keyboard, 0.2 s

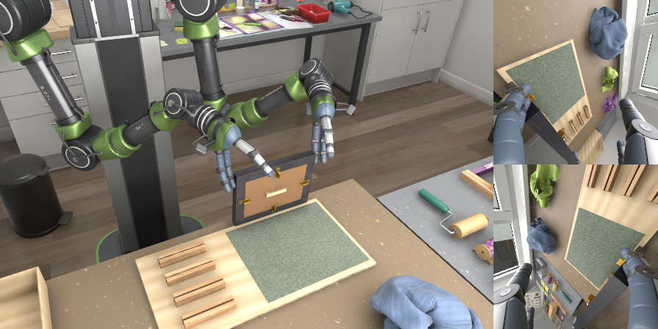R 10 588 735, 50 75 -43, -59 66 46, 126, tips 0 -75 145, 12 74 147, -12 78 145. L 201 587 829, 3 75 -67, -1 -67 -75, 126, tips 0 75 145, 12 -74 147, -12 -76 146. Base. Camera 809, 1 60 80, 100 -1 0

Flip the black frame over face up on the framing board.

R> d1 f8 s3 x7 middle 0 -1 0 L> d2 f8 s3 x9 middle 0 1 0
